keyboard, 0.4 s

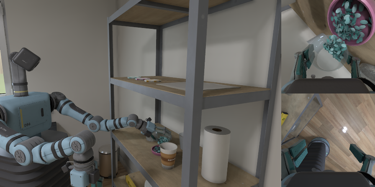R -184 476 524, 0 100 0, -32 0 -95, 120. L 148 451 1022, 84 52 13, -51 71 49, 83. Camera 525, 0 17 99, 100 0 0

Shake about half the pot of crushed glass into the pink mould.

L> d14 f2 w3 x3
